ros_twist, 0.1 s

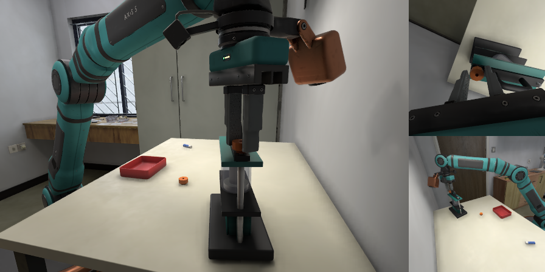R 904 -283 1022, 0 0 -100, -71 70 0, 31. Camera 961 -565 1090, -36 91 -22, 93 36 -2

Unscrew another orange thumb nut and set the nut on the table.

twist: {linear: {x: 0.000, y: 0.001, z: -0.005}, angular: {x: -0.02, y: -0.02, z: -2.09}}
gripper: {position: 0.030}
